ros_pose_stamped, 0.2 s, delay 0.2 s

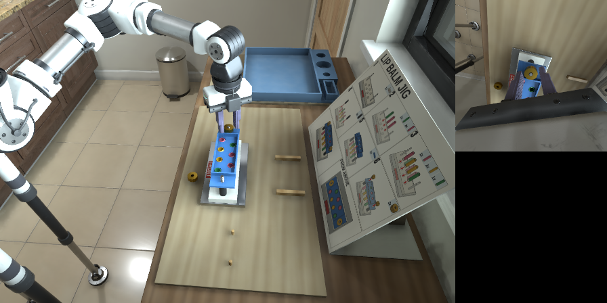R 745 -112 104, 1 0 -100, 100 -2 1, 33. Camera 509 -675 612, 27 66 -70, 92 -40 -3
pose: {position: {x: 0.7453, y: -0.1116, z: 0.1039}, orientation: {x: 0.716, y: 0.698, z: 0.001, w: 0.003}}
gripper: {position: 0.0326}

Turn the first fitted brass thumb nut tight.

pose: {position: {x: 0.7456, y: -0.1115, z: 0.1046}, orientation: {x: 0.663, y: 0.748, z: -0.003, w: 0.003}}
gripper: {position: 0.0000}
